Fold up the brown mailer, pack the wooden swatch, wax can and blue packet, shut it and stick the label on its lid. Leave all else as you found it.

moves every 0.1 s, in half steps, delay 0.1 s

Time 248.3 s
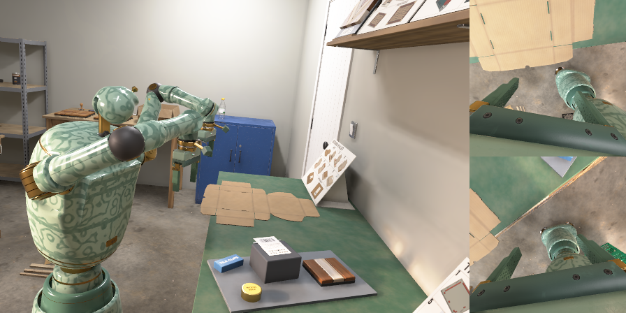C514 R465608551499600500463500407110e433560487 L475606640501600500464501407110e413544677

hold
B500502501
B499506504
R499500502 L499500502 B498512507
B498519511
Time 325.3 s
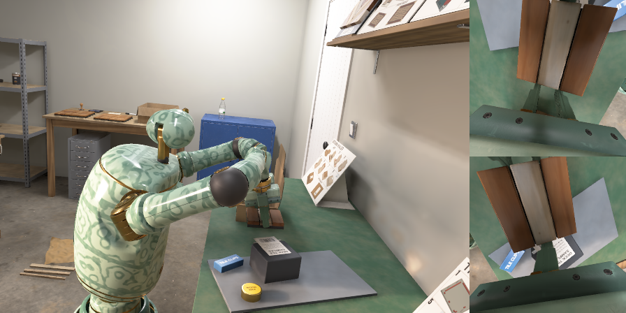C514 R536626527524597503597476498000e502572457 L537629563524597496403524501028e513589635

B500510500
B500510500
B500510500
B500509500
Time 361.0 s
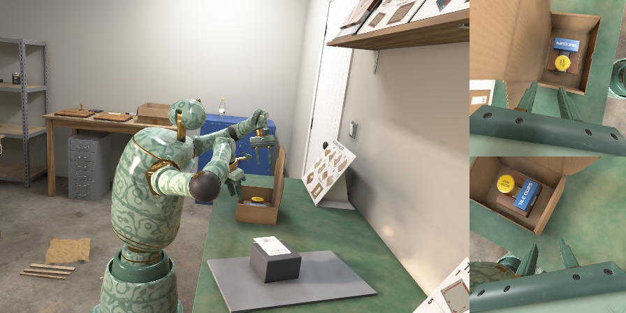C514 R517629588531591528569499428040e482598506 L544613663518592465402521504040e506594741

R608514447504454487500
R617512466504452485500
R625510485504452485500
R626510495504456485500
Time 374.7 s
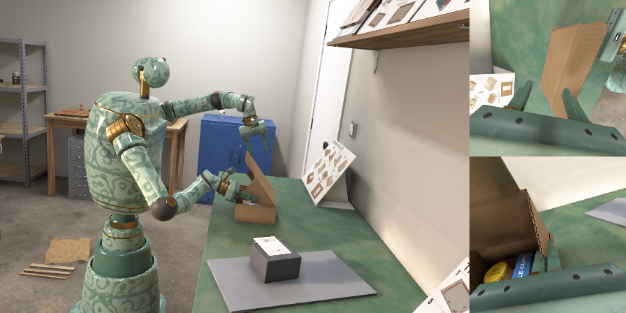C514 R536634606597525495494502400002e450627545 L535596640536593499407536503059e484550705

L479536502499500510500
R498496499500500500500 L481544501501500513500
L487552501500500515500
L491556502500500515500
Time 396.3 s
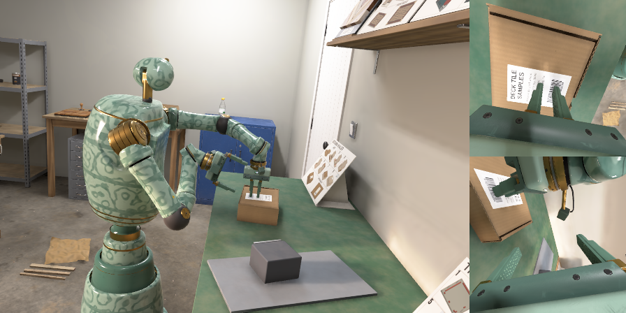C514 R516611601595531490531405497110e461636547 L534641632501600500401501511019e493575689

hold
hold
L499482498
L497454503499500502540
L487436534500500500540
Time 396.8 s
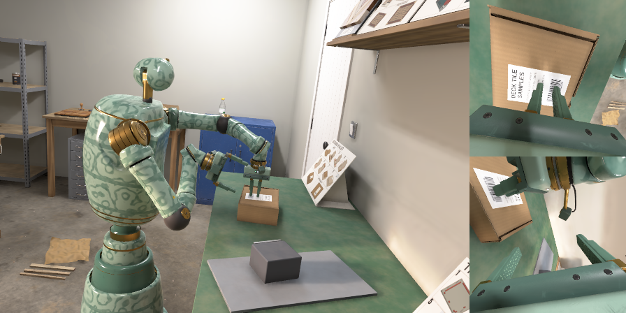C514 R517612601594531490531405497110e462636547 L534637632500600500401500511021e493572690

R498498499 L472440565500500500540
L465444580500500500540
L467444582500500500540
L467444582501500502520
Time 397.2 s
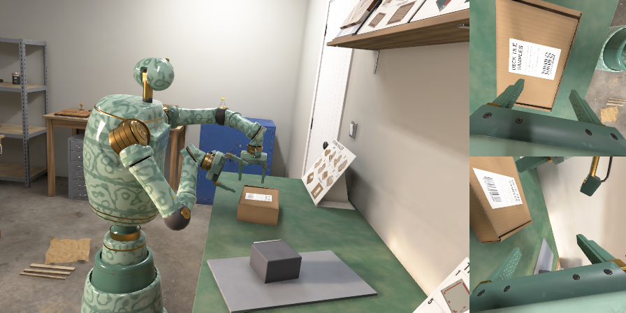C514 R517612601595531490531405497110e462636547 L528624647501600500401501511101e487565706

L465444582501500502500
L464444584
L468448576
L480466548
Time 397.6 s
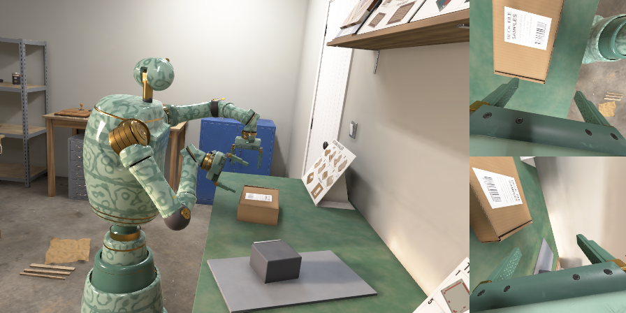C514 R517611601595531490531405497110e462636547 L520613663500600500401500511110e477559721

L491488518
hold
hold
hold
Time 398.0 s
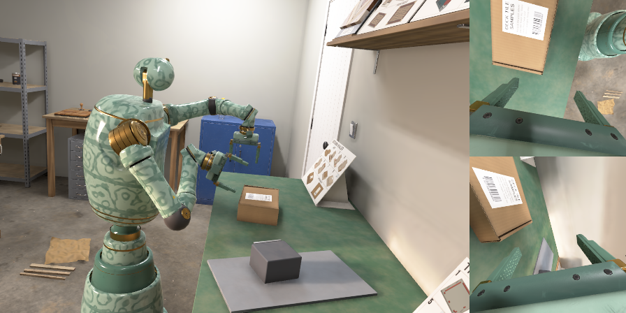C514 R517612601595531490531405497110e462636547 L519612666500600500401500511110e476558723

hold
hold
hold
hold
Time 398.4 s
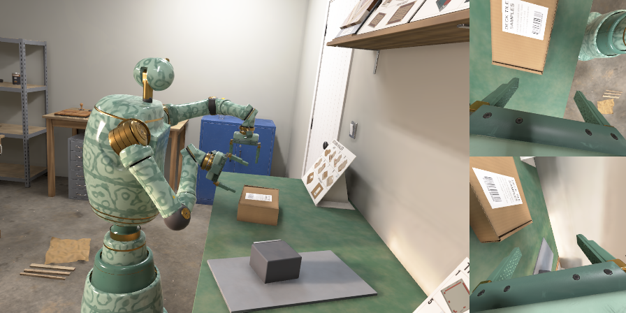C514 R517612601595531490531405497110e462636547 L519612666500600500401500511110e476558723

hold
hold
hold
hold
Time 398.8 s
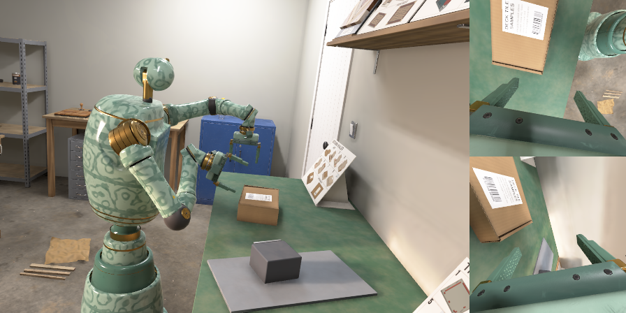C514 R517612601595531490531405497110e462636547 L519612666500600500401500511110e476558723

done
